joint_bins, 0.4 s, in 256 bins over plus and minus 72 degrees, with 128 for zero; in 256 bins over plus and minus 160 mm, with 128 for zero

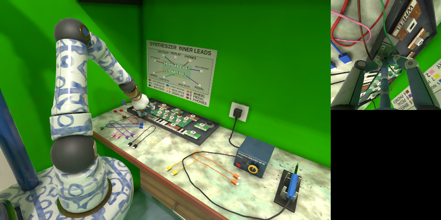R joints -63 31 -31 115 0 7 31, 529 277 921, 55 11 -83, 82 12 56, 6, tips 0 -5 142, 12 4 145, -14 4 145. Torso joints 524. Base. Camera -34 -445 1427, 61 63 -47, 73 -68 3

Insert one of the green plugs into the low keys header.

128 128 128 128 128 128 128 23 128 125 128 131 129 128 124 130 128 128 128 128 128
